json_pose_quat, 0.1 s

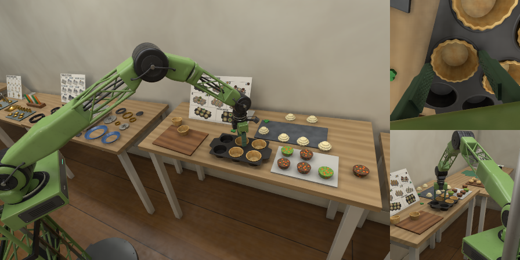R 1038 -205 47, 0 0 -100, -41 -91 0, 74. Base. Camera 463 -936 822, 32 75 -58, 84 -50 -18
{"arm": {"position": [1.038, -0.205, 0.047], "rotation": [0.000, 0.977, -0.212, -0.001], "gripper": 0.074}, "base": [0.000, 0.000, 0.000]}

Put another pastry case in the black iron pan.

{"arm": {"position": [1.038, -0.205, 0.046], "gripper": 0.088}}
